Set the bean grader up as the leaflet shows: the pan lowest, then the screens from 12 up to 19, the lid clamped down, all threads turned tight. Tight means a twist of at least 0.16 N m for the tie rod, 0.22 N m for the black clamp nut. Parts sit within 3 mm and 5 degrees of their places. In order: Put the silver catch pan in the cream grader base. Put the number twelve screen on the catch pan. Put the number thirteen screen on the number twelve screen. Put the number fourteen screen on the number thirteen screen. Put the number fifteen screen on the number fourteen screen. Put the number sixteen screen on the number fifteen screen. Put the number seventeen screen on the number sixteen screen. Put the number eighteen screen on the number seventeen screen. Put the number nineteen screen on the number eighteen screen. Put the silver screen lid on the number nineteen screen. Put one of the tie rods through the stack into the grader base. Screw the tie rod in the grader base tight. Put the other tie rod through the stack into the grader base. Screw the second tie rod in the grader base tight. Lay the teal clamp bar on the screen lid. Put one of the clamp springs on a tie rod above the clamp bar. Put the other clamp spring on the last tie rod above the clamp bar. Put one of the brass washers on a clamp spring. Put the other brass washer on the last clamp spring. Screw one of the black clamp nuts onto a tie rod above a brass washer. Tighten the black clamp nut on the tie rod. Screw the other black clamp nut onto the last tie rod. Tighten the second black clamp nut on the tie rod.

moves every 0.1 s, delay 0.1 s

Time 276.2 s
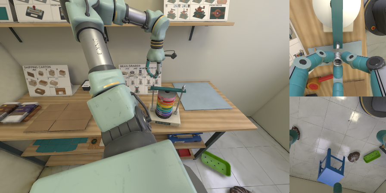C540 R598581120500600500515500599140t500421646i567539646m432539647e545556087 L515569375500600500533500406014t500515646i513493646m487493646e455496341 E574541

hold
L499504500499501500500
L498510500
L498514501
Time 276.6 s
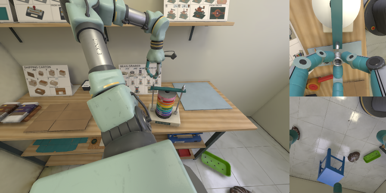C540 R598581120500600500515500599140t500421646i567539646m432539647e545556088 L515569375500600500533500405014t500515646i513493646m487493646e455496342 E574541

L498515501
L498513500
L499511500
hold
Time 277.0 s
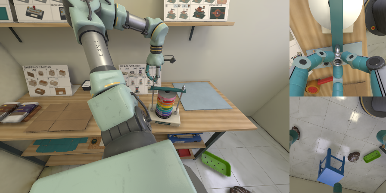C540 R598581120500600500515500599140t500421646i567539646m432539647e545556087 L515575375500600499532500405014t500515646i513493646m487493646e454499344 E574541

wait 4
L498499500
hold
hold
hold
L499503500
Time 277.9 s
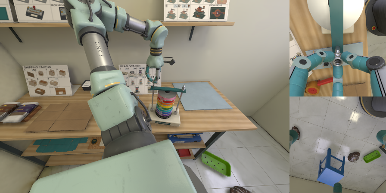C540 R598581120500600500515500599140t500421646i567539646m432539647e545556087 L515576375500600500532500405014t500515646i513493646m487493646e454499344 E574541

L499506500m505504497
L499512500
L499515500
L499516500
